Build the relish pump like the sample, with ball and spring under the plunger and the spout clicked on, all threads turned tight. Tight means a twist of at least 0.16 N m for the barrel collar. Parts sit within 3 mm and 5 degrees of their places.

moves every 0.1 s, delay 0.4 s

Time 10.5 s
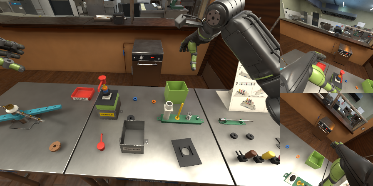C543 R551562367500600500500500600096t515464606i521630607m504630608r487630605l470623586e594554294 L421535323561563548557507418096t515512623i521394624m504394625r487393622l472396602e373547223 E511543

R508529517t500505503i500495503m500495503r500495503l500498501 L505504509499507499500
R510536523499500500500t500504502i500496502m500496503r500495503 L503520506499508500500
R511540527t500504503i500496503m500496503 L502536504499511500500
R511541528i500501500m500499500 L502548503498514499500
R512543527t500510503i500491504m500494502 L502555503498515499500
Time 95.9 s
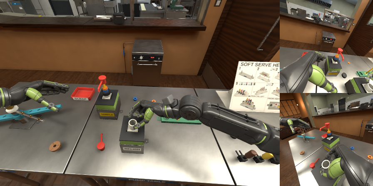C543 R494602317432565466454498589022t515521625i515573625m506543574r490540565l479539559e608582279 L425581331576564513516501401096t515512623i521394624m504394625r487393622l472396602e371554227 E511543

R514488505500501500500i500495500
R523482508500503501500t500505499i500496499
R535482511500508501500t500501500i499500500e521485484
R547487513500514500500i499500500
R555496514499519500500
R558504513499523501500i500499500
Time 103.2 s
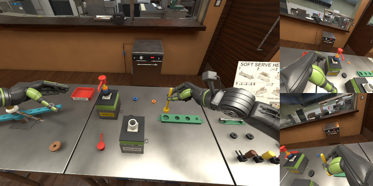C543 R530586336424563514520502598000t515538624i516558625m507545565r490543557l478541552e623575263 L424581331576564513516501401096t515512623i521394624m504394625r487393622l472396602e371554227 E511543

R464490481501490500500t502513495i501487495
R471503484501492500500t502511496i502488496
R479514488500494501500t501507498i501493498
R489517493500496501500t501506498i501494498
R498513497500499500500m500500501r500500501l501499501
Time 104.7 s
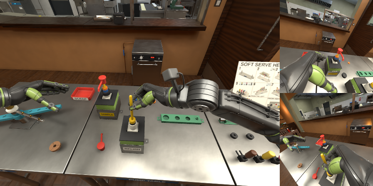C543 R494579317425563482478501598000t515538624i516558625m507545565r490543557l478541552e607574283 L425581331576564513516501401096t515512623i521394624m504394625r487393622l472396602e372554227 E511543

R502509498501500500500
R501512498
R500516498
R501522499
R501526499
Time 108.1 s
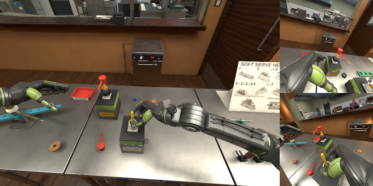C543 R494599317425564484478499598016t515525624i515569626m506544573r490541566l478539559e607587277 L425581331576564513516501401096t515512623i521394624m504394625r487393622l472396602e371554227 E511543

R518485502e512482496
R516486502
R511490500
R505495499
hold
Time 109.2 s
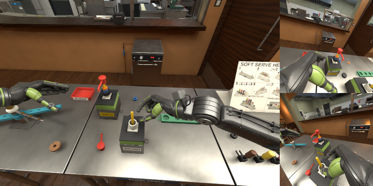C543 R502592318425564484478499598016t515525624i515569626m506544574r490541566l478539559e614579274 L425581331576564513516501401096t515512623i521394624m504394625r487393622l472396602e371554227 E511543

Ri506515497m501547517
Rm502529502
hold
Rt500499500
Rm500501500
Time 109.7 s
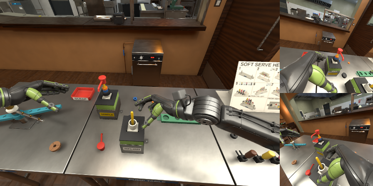C543 R502592318425564484478499598089t515492624i520602625m505589626r490541566l478539559e614579274 L425581331576564513516501401096t515512623i521394624m504394625r487393622l472396602e371554227 E511543

R501501502500499499500t500516501i500488501m500488500
R500504506501497498500t500513501
R502507515501493495500t500513501i500488500m500488500
R507509526502489492500i500490499m500488500
R511507535504485489500i500491500m500489500
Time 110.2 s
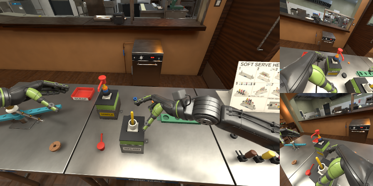C543 R502593318425564484478499597096t515488623i524605625m507606625r490541566l478539559e614579274 L425581331576564513516501401096t515512623i521394624m504394625r487393622l472396602e371554227 E511543

R513506539506480486500t500502498i500495500m500495500
R510506538508477485500t500497499
R502510535509476485500t500504500i500496500m500497500r500500499
R493515529511476486500t500505500i500499500m500498500r500499500
R485520521512477487500
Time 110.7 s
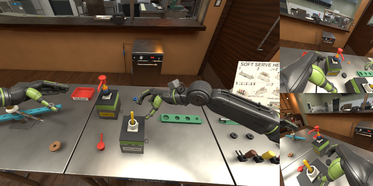C543 R505597331439575473459499591066t515504625i523585625m506585625r490541566l478539559e610574280 L425581331576564513516501401096t515512623i521394624m504394625r487393622l472396602e371554227 E511543

R480524514513477488500t500501500i500501500m500499500r500500501
R477526508514477489500t500506500i500497500m500497500r500500499l501500499
R475529504515477490500t500502500i501500500m500501500r500501500l501500500
R474532501516477492500i500501500m500501500
R476533498515479494500r500500501l500500501
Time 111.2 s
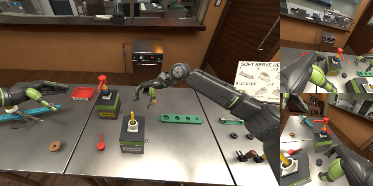C543 R503606347474592469423500564060t515509624i523583625m506583625r490540566l478539559e591570294 L425581331576564513516501401096t515512623i521394624m504394625r487393622l472396602e372554227 E511543

R480533497513482496500
R487528497510487497500e484509500
R493519497507492498500
R498510498504496500500
hold
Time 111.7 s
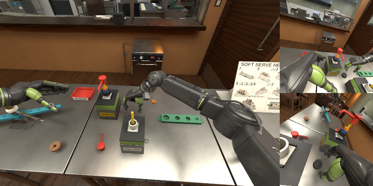C543 R490624350498599490404500527057t515511624i524583625m506583625r490540566l479539559e572575299 L425581331576564513516501401096t515512623i521394624m504394625r487393622l472396602e372554227 E511543

R501500499500500500500
hold
hold
hold
hold
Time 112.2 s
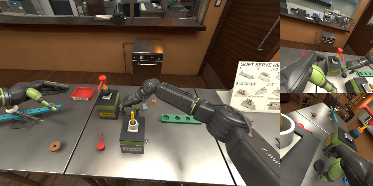C543 R487632349500600499401500516058t515511624i523583625m506583625r490540566l479539560e568579299 L425581331576564513516501401096t515512623i521394624m504394625r487393622l472396602e372554227 E511543

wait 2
R502503498
R502510497
R502518497
R501522498
R500519498
R501513499
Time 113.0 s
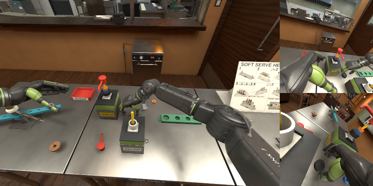C543 R488633349500600499401500516058t515511624i523583625m506583625r490540566l479539560e568579299 L425581331576564513516501401096t515512623i521394624m504394625r487393622l472396602e372554227 E511543

R501506499
hold
hold
hold
hold
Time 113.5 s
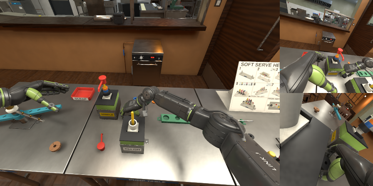C543 R488643349500600498401501516058t515511624i523583625m506583625r490540566l479539560e566584297 L425581331576564513516501401096t515512623i521394624m504394625r487393622l472396602e372554227 E511543

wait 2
R501498499500500501500t500505500i500495500m500495500
R501498500
Rt500505500i500495500m500495500
R500499499t499504500i500495500m500495500
Rt499504500i500495500m500495500
Rt500504500i500495500m500495500
Rt500504500i500495500m500495500
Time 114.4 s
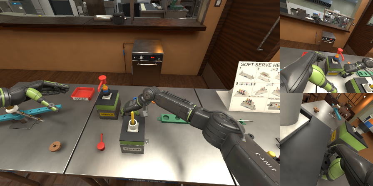C543 R488643349499600498401500516049t516515624i523579625m506579625r490540566l479539560e566585297 L425581331576564513516501401096t515512623i521394624m504394625r487393622l472396602e372554227 E511543

Rt500499500i500498500m500499500
Rt501507499i500498499m500498499r500500499l500500499
Rt501514497i500495499m500495498r500500497l500500497
Rt502519496i499493498m500493497l501500497
Rt501517497i499492499m500492498r500500497
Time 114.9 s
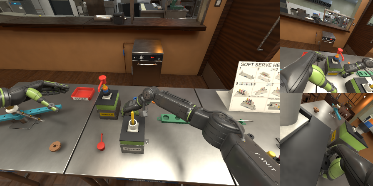C543 R488643349499600498401500516040t515518625i524573626m506573626r490540566l479539560e566585297 L425581331576564513516501401096t515512623i521394624m504394625r487393622l472396602e372554227 E511543

Rt501517497i499490499m500491498r500500497l501501498
Rr500500497l500500498
Ri499491498r500500497l500500498
Rr500500497l500500498
R501498499
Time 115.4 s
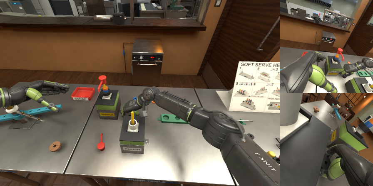C543 R488643349499600498401500516038t515520624i524573625m506573625r490540563l479539557e566585297 L425581331576564513516501401096t515512623i521394624m504394625r487393622l472396602e372554227 E511543

R501493499r500501497l500501498
R501485499
R501473498500499500500
R501462496r499501499l500501499e507480506
R502450492500499500500e511473507
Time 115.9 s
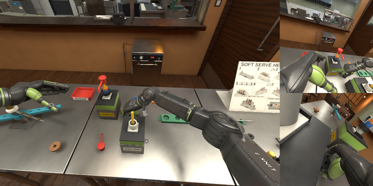C543 R488643349499600498401500516038t515520624i524572625m507572625r490540559l479540553e566585297 L425581331576564513516501401096t515512623i521394624m504394625r487393622l472396602e372554227 E511543

R502443488500498500500e512471506
R503440485500497500500r500502499e511471505
R503440482e511471503
R503440481499498500500e509470502
R504441478499497500500e508470501
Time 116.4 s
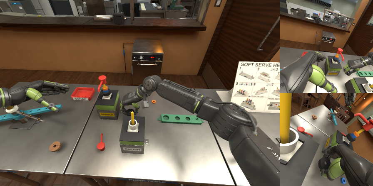C543 R488624347500600499401500515038t515520624i524572625m507572625r490541557l478541552e570576299 L425581331576564513516501401096t515512623i521394624m504394625r487393622l472396602e372554227 E511543

R504443475500497500500e508470500
R504445473500497500500
R505453472500497500500
R505463472
R505478472499499500500
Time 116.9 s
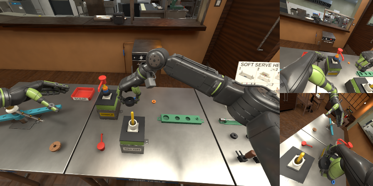C543 R490592337500600498400500510038t515520624i524572625m507572625r490543556l478541551e577560301 L425581331576564513516501401096t515512623i521394624m504394625r487393622l472396602e372554227 E511543

R505493472499498500500
R504511478
R503523485500499500500e510511497
R502523492
R501515497
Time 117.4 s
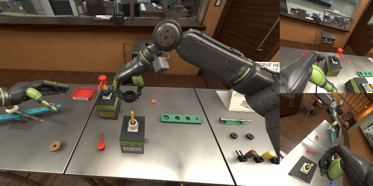C543 R492573322500600499400500506038t515520624i524572625m507572625r490543556l478541551e582549299 L425580331576564513516501401096t515512623i521394624m504394625r487393622l472396602e372554227 E511543

R500507498
hold
R501499499
R501499499
hold
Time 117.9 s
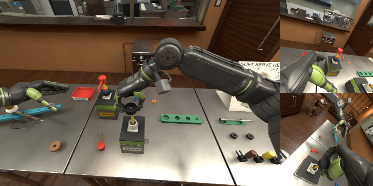C543 R493582317500600498400501504038t515520624i524572625m507572625r490543556l478541551e586553298 L425581331576564513516501401096t515512623i521394624m504394625r487393622l472396602e372554227 E511543

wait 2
R503501498
R505504498501500501500
R504505499
R503506499
R501511498
R501517498
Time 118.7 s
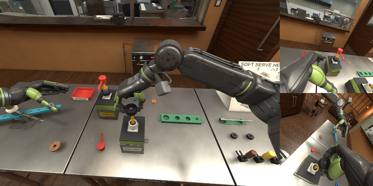C543 R493583317500600498400500504038t515520624i524572625m507572625r490543556l478541551e587554298 L425581331576564513516501401096t515512623i521394624m504394625r487393622l472396602e372554227 E511543

R501522499
R501524499
R501523498
R501519498
R501512499
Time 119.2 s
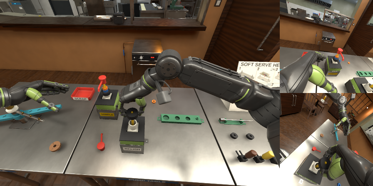C543 R494590317500600499400500504038t515520624i524572625m507572625r490543556l478541551e588558297 L425581331576564513516501401096t515512623i521394624m504394625r487393622l472396602e372554227 E511543

R501507499
hold
R501500499
hold
hold
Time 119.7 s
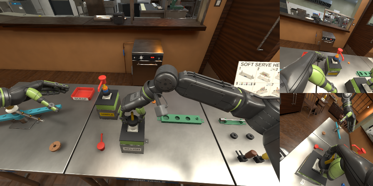C543 R494600317499600499400499504037t515520624i524572625m507572625r490543556l478541551e589565296 L425581331576564513516501401096t515512623i521394624m504394625r487393622l472396602e372554227 E511543

Rt503517496i498491498
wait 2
R501500499
R501501499
R501501499t500517496
R501501499500500501500
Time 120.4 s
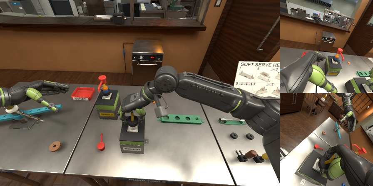C543 R494601317499600499400499505038t516520624i524572625m507572625r490543556l478541551e589565296 L425581331576564513516501401096t515512623i521394624m504394625r487393622l472396602e372554227 E511543

R501501499
R501502498
hold
R501503499
hold
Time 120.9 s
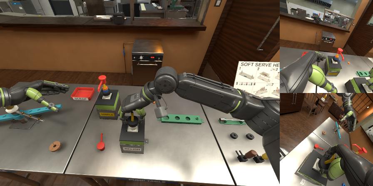C543 R494601317499600499400499505038t516520624i523572625m507572625r490543556l478541551e589566296 L425581331576564513516501401096t515512623i521394624m504394625r487393622l472396602e372554227 E511543

hold
hold
hold
hold
hold
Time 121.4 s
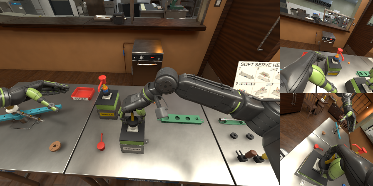C543 R494602317498600499400498505038t516519624i523572625m506571625r490543556l478541551e590566296 L425581331576564513516501401096t515512623i521394624m504394625r487393622l472396602e372554227 E511543

hold
Rt500518497i499492499m500493498
R501503500499500499500
hold
R500501499
R500499498
R500499497
hold
R501499497
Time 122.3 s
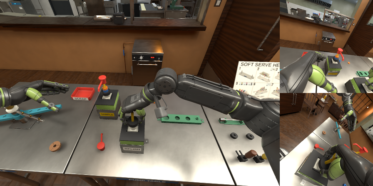C543 R494603317499600498400499505038t515520624i523572625m507572625r490543556l478541551e589567296 L425581331576564513516501401096t515512623i521394624m504394625r487393622l472396602e372554227 E511543

R502499498
R503499499
hold
R502499500
R501499500
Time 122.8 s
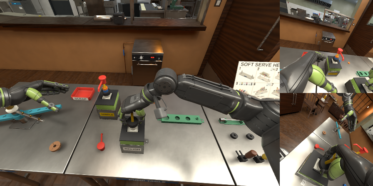C543 R494602317499600498400499505038t514520624i523572626m507572625r490543556l478541551e589566296 L425581331576564513516501401096t515512623i521394624m504394625r487393622l472396602e372554227 E511543

R500500500e499496501
R500500499
R500501498
R500502498
R501502498
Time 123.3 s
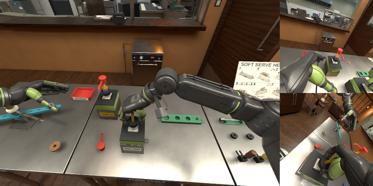C543 R494603317499600498400499505038t515520624i523572626m507572625r490543556l478541551e590567296 L425581331576564513516501401096t515512623i521394624m504394625r487393622l472396602e372554227 E511543

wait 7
R501502499500511500500
R501502499500523500500
R501502499501534500500e502506498
R501502499501542500500t503517497i499491498
R501502499500546500500
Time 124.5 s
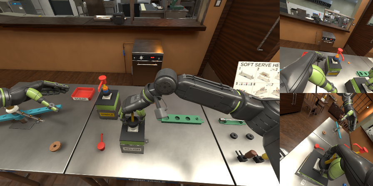C543 R494603317499600498400499505038t514520624i523572626m507572625r490543556l478541551e590566296 L425581331576564513516501401096t515512623i521394624m504394625r487393622l472396602e372554227 E511543

R501502499500547500500
R501502499500548500500e471497512
R501502499500549500500
R500502498500549500500e457496513
R500502498500548500500e454479512
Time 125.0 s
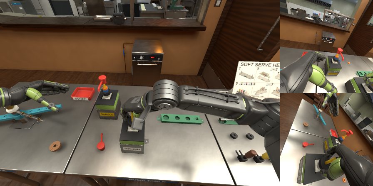C543 R494603317499600499423499563037t514520624i524572625m507572625r490543556l478541551e590566296 L425580331576564513516501401096t515512623i521394624m504394625r487393622l472396602e372554228 E511543

R500502498500548500500e453462510
R500502499501547500500e453457505 Le499502500
R500501499501540499500t504517497e459468501
R500501499500531500500e470481499
R500501499500518500500
